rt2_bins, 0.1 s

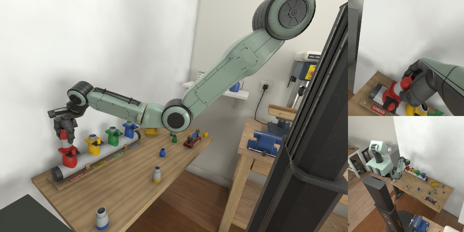R 765 200 201, 3 0 -100, 98 -18 3, 27, tips 19 34 148, 31 82 150, 7 77 149, -13 52 67. Base. Camera 120 588 610, 35 -85 -38, -90 -41 10

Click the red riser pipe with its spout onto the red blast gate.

0 128 128 128 128 128 128 192 128 122 129 128 132 129 128 132 129 128 128 128 128 128 128
